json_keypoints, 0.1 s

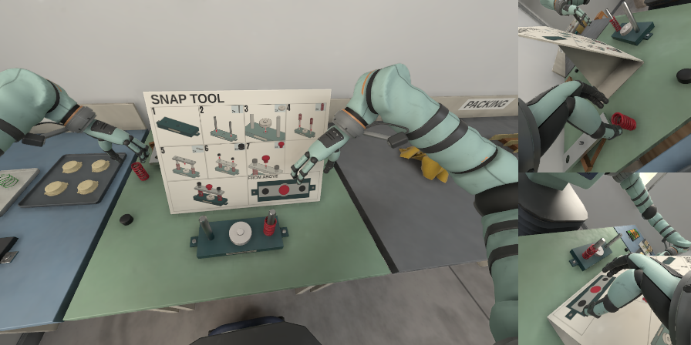R 463 -191 932, 0 0 -100, -24 97 0, 67, tips 12 -1 104, 18 79 106, 4 79 105. L 609 273 887, 0 0 -100, 2 100 0, 46, tips 12 -10 104, 18 -68 105, 3 -69 105. Base. Camera 221 -13 1242, 64 -13 -76, -15 -99 4
{"right": {"points": [463.2, -190.5, 1052.5, 473.5, -232.8, 932.5, 452.8, -148.7, 932.4], "thumb": [12.2, -0.6, 104.5], "index": [18.1, 78.6, 105.5], "middle": [3.6, 78.5, 105.1]}, "left": {"points": [608.7, 272.9, 1006.7, 609.5, 305.8, 886.7, 608.0, 240.2, 886.7], "thumb": [12.3, -10.4, 104.5], "index": [17.5, -68.4, 105.3], "middle": [2.9, -68.8, 104.8]}, "base": [0.0, 0.0, 0.000]}

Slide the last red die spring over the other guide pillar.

{"right": {"points": [463.2, -190.5, 1052.5, 473.6, -233.1, 932.6, 452.7, -148.4, 932.4], "thumb": [12.3, -0.8, 104.5], "index": [18.1, 78.8, 105.5], "middle": [3.6, 78.9, 105.2]}, "left": {"points": [609.1, 273.2, 998.1, 609.8, 306.3, 878.1, 608.4, 240.1, 878.1], "thumb": [12.5, -10.5, 104.5], "index": [17.3, -68.8, 105.3], "middle": [3.0, -68.8, 104.8]}, "base": [0.2, 0.2, 0.000]}
